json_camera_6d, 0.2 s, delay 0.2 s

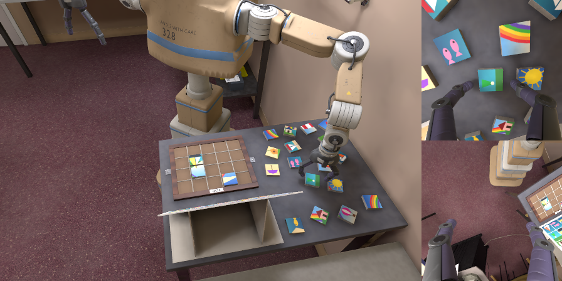R -411 -345 874, 1 66 75, 88 35 -32, 126, tips 0 -74 146, 0 74 147. L 383 131 978, 1 66 75, 97 19 -18, 68, tips 0 43 146, 0 -42 146. Base. Camera 860, -1 -66 -75
{"right": {"position": [-0.411, -0.345, 0.874], "rotation": [0.471, -0.668, 0.576, 0.882, 0.348, -0.318], "gripper": 0.126, "thumb": [0.000, -0.074, 0.146], "index": [0.000, 0.074, 0.147]}, "left": {"position": [0.383, 0.131, 0.978], "rotation": [0.258, -0.730, 0.633, 0.966, 0.188, -0.178], "gripper": 0.068, "thumb": [0.000, 0.043, 0.146], "index": [0.000, -0.042, 0.146]}, "base": [0.000, 0.000, 0.000]}

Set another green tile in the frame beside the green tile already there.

{"right": {"position": [-0.411, -0.345, 0.874], "rotation": [0.471, -0.667, 0.577, 0.882, 0.347, -0.318], "gripper": 0.126, "thumb": [0.000, -0.074, 0.146], "index": [0.000, 0.074, 0.147]}, "left": {"position": [0.381, 0.131, 0.977], "rotation": [0.258, -0.730, 0.633, 0.966, 0.188, -0.177], "gripper": 0.068, "thumb": [0.000, 0.042, 0.145], "index": [0.000, -0.042, 0.146]}, "base": [0.000, 0.000, 0.000]}
